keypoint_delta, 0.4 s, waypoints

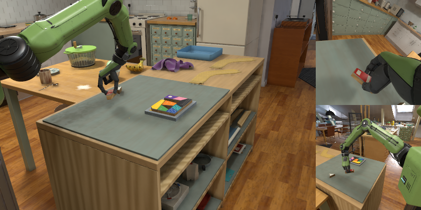R -231 432 1151, 7 99 -8, -100 7 0, 23, tips 15 27 124, 23 65 125, 6 66 125, -10 42 57. Base. Camera 516, -1 40 92, 100 3 0

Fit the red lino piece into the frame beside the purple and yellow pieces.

R517501551496495478533499505t501514497i499494499m499492497r500501499 B500500500
